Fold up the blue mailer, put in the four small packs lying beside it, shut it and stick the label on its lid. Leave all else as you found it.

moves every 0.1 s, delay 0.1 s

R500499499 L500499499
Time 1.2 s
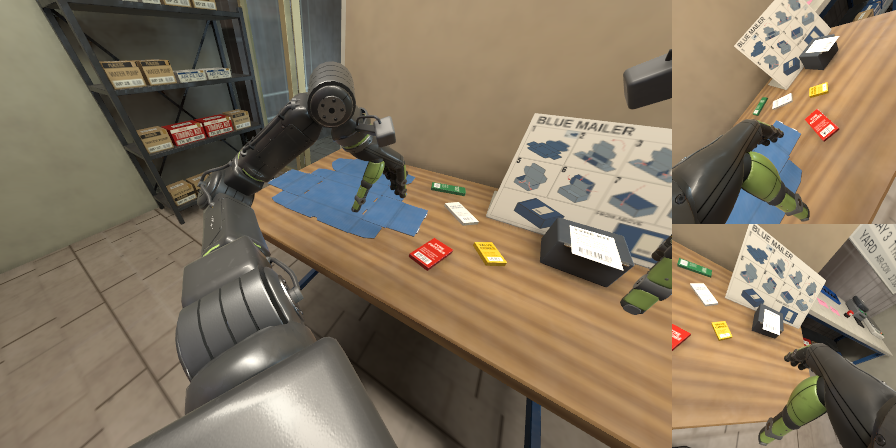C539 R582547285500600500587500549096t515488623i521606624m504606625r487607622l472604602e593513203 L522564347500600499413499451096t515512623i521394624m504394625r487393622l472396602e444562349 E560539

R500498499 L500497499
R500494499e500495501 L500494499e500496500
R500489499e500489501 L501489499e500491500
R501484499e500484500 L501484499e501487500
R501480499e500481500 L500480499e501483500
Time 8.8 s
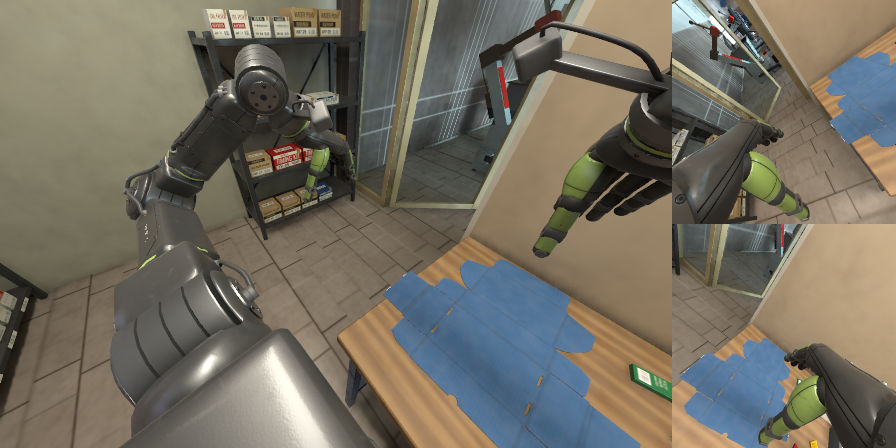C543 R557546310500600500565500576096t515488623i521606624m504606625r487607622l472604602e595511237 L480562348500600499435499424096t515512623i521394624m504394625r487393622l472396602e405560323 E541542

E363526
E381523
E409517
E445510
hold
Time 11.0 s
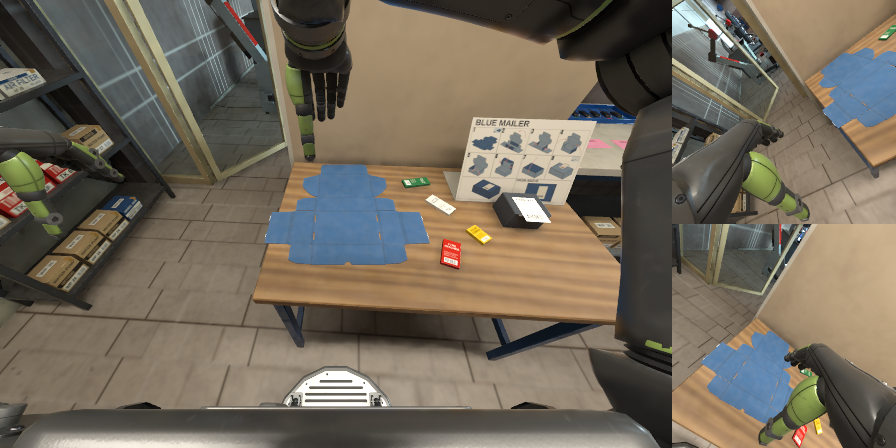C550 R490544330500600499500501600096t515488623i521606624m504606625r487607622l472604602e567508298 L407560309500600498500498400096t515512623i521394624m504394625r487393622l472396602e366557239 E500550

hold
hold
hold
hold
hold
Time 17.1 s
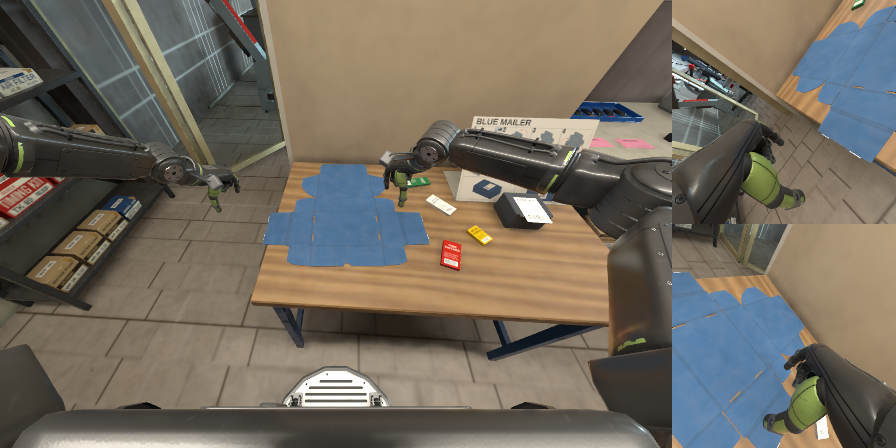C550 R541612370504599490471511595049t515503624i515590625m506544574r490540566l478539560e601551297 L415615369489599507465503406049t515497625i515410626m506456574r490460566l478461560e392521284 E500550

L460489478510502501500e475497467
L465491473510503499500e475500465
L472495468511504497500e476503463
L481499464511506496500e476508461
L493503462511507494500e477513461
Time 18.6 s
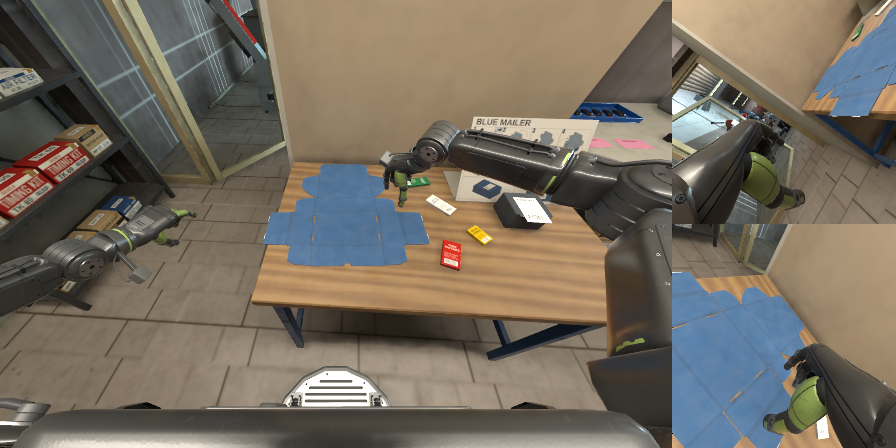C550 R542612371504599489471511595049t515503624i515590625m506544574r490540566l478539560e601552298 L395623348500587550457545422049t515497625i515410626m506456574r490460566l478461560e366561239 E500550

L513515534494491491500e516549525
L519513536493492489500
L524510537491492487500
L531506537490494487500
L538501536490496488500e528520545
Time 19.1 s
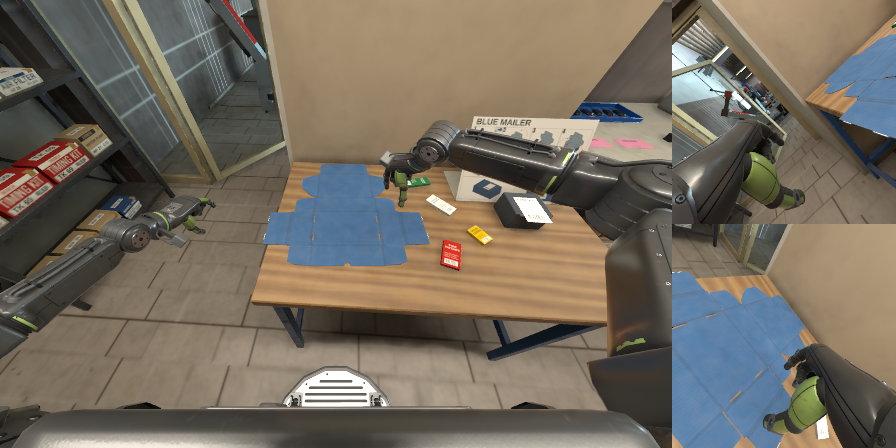C550 R542612370504599490471511595049t515503624i515590625m506544574r490540566l478539560e601552298 L406631369513592537480539410049t515497625i515410626m506456574r490460566l478461560e378589258 E500550

L541499533489498491500
L539501528488501497500
L537504523488504503500
L534502519488507507500
L532498514488508508500
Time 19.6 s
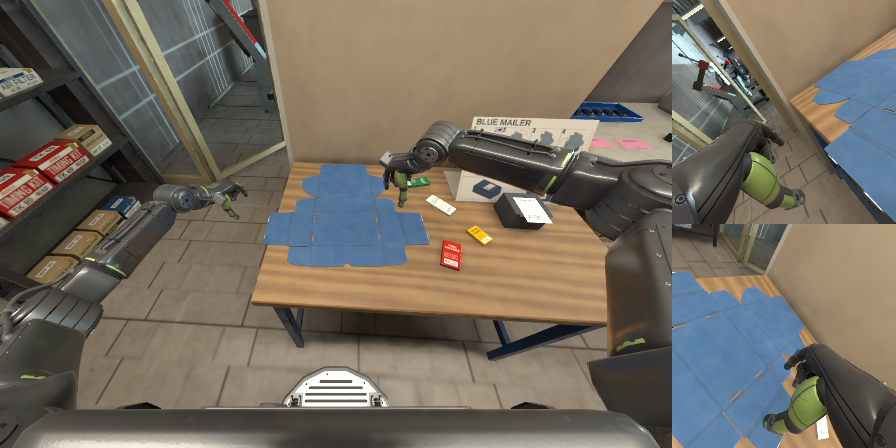C550 R541612370504599489471511595049t515503624i515590625m506544574r490540566l478539560e601552297 L427633384519597516480519404049t515497625i515410626m506456574r490460566l478461560e394591281 E500550

L531494511489508508500
L529491508490507508500
L526489506491507508500
L522488504493507508500
L519487502494506507500
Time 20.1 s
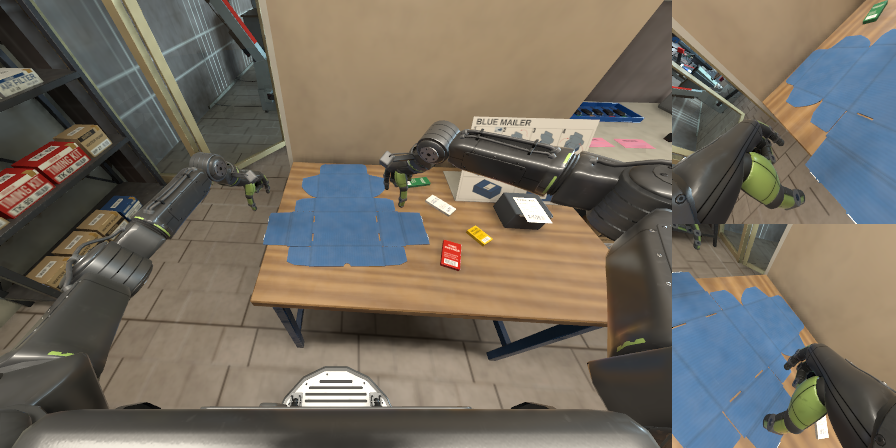C550 R541612370504599490471511595049t515503624i515590625m506544574r490540566l478539560e601552297 L442630388504600495464497407049t515497625i515410626m506456574r490460566l478461560e408584296 E500550

L516488501494505506500
L513488500495504504500
L509490500497503503500
L506493499498502503500
L503496498
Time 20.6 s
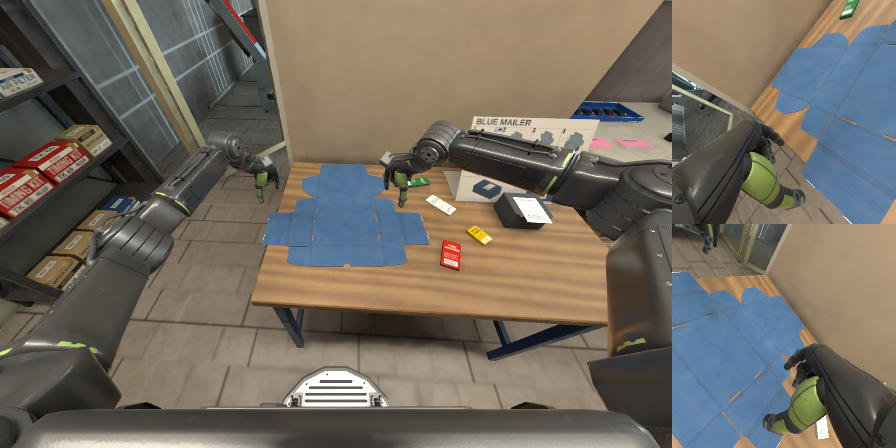C550 R541612370504599490471511595049t515503624i515590625m506544574r490540566l478539560e601552297 L448624389494599486458485411049t515497625i515410626m506456574r490460566l478461560e415579302 E500550

hold
hold
L500499499
hold
R504503501 L500503499
R516520511499497500500 L500517498
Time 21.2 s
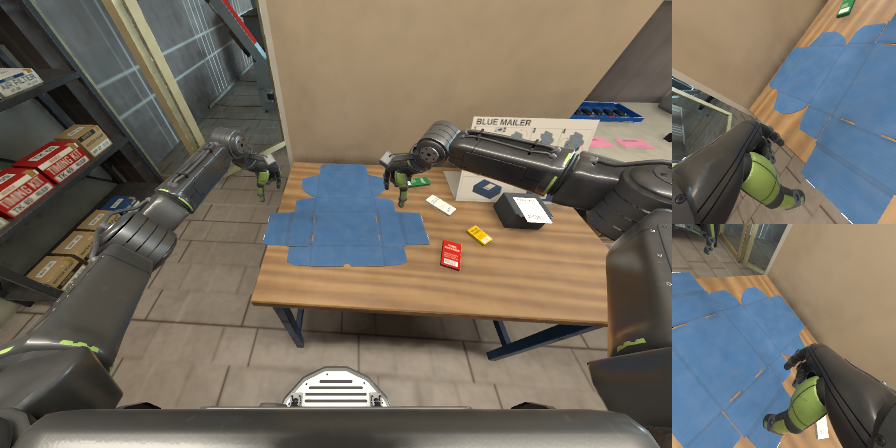C550 R542612370504599490471511595049t515503624i515590625m506544574r490540566l478539560e601552297 L449624389493599486458484411049t515497625i515410626m506456574r490460566l478461560e416579302 E500550

R528537522498495500500 L500532497
R534544526498494500500 L499540497
R534543526499495499500 L500536498
R531539524499495499500 L500521497
R528535521499495500500 L499505497501500500500
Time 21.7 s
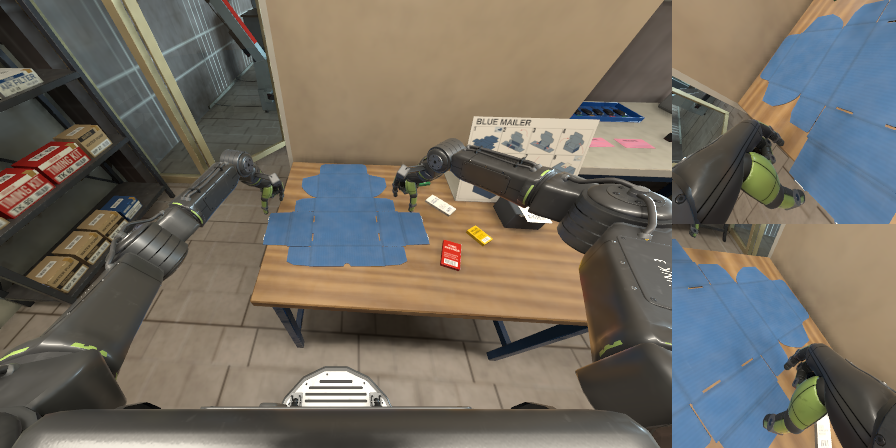C550 R557632382506599486463515592049t515503624i515590625m506544574r490540566l478539560e594565300 L449641388494599485458484411049t515497625i515410626m506456574r490460566l478461560e419585301 E500550

R520525514500497500500
R508511505
hold
hold
hold
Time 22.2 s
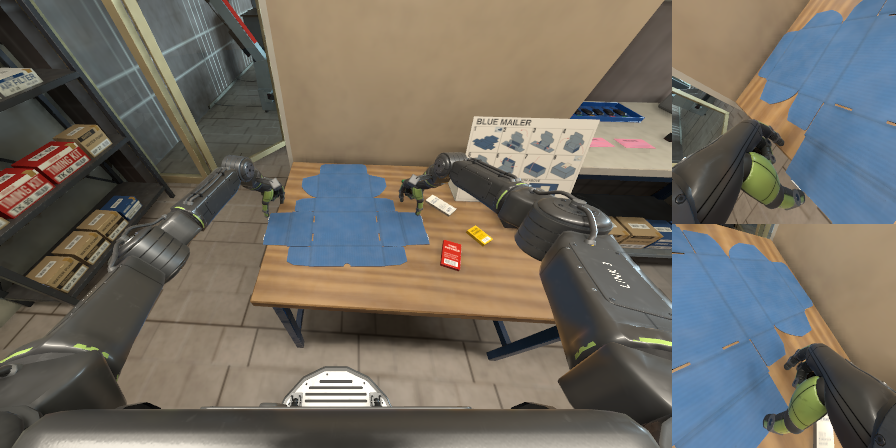C550 R564641388506599486459516590049t515503624i515590625m506544574r490540566l478539560e588570302 L449642388493599486458485411049t515497625i515410626m506456574r490460566l478461560e418586300 E500550

hold
hold
R499497497 L500497498
hold
hold
hold
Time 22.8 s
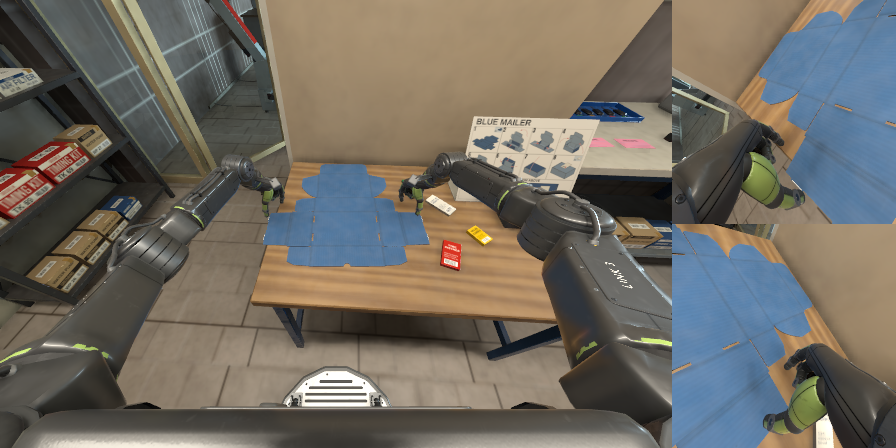C550 R564641388506599486459515590049t515503624i515590625m506544574r490540566l478539560e589570302 L449641388493599486458485411049t515497625i515410626m506456574r490460566l478461560e418586300 E500550

R502511498 L507508498
R502522497 L512517497
R501524496 L510520496
R500517496 L503516495
R494509490 L499509488
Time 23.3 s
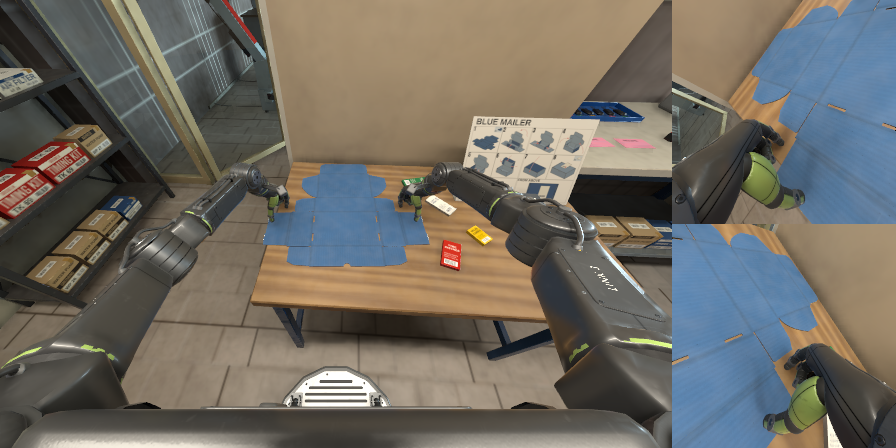C550 R564651387506599485459516590049t515503624i515590625m506544574r490540566l478539560e586575301 L452649387493599486458484411049t515497625i515410626m506456574r490460566l478461560e421589300 E500550

R489501484e513495496 L498501481
R489500477 L496500475
R491500474 L495500473
R492500473i501500501 L494500472
R493500472i501499501 L494500472499501500500i500502500
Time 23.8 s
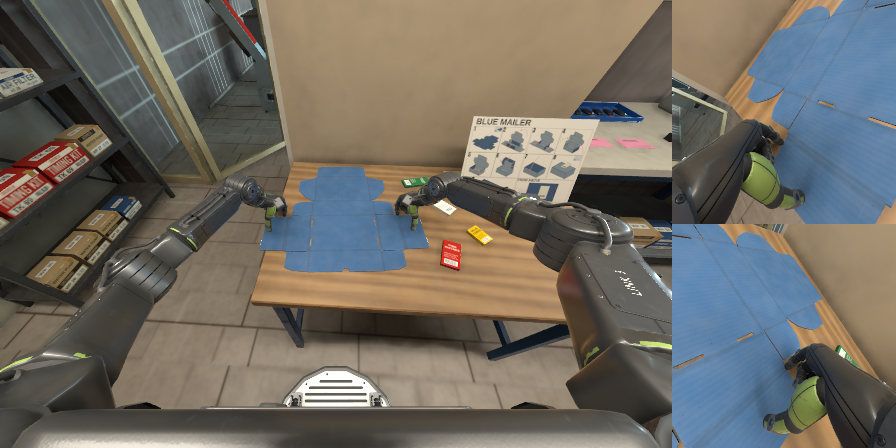C550 R560651377506599487460515590050t515503624i514592625m506544574r490540566l478539560e597572297 L450649375493599487458485410050t515497625i515408625m506456574r490460566l478461560e409594291 E500550

R493500471 L495500472
R493501470 L495499472
R494501470 L494499473
R494501471 L494499473
R494501471e511497491 L495499473
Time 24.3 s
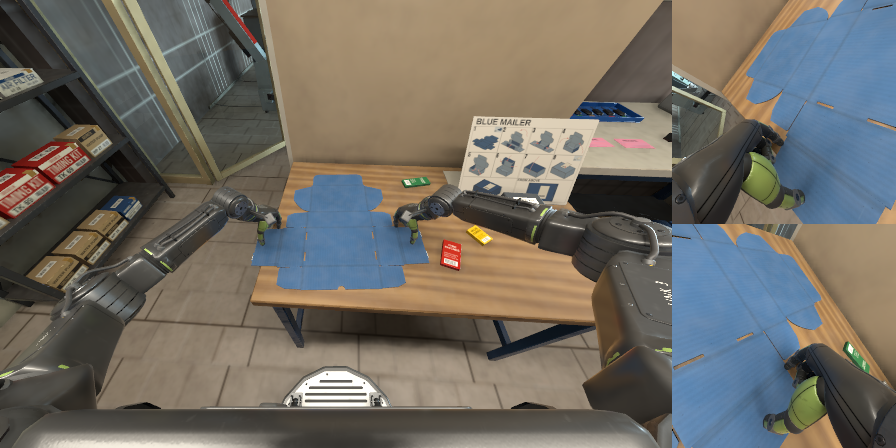C550 R556651362506599487459514590050t515503624i515591625m506544574r490540566l478539560e606570290 L447649361493599487458485411049t515497625i515409625m506456574r490460566l478461560e398596281 E500550

R494501471i501498501e510496492 L495499473
R494501471 L495499473
R494501471 L494499473
R494501470i501498500 L494499473i501501500
R494501473i501498500 L495500476
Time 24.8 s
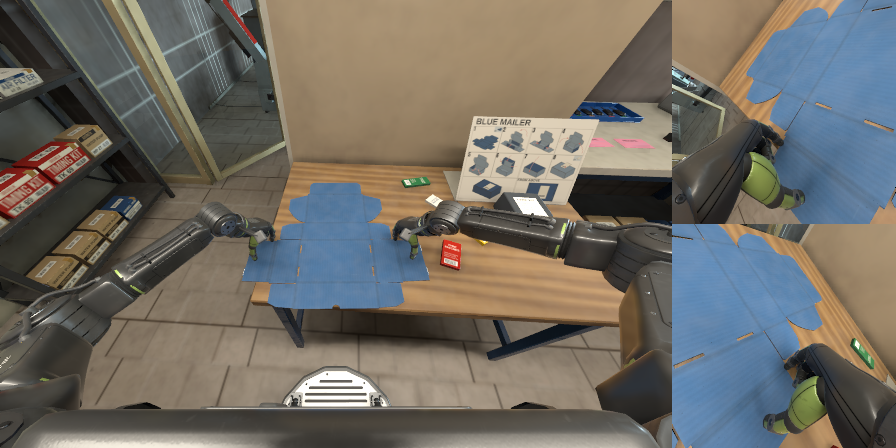C550 R553650349506599487459514590050t515503624i515591626m506544574r490540566l478539560e611568286 L444649349493599487458485411049t515497625i515409625m506456574r490460566l478461560e391596273 E500550

R497501483 L498500485
R499501493i501498500 L499499494
hold
Ri501499499
hold
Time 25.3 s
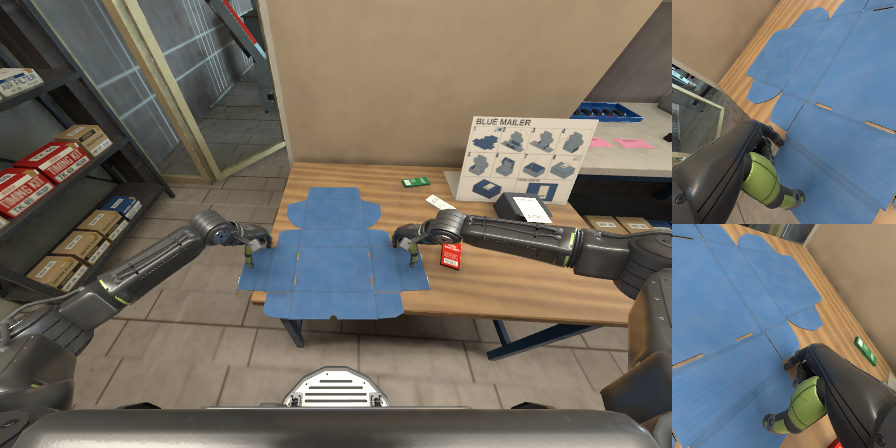C550 R552650344506599487460515590049t515503624i515590626m506544574r490540566l478539560e614569283 L443649344493599486458485411049t515497625i516410625m506456574r490460566l478461560e387595268 E500550

hold
Ri500499500 L500500499
Ri500499501 Li500499500
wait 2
Li499499500
R500501499499499500500e500513495
Re500522491
Ri501500500e500522490
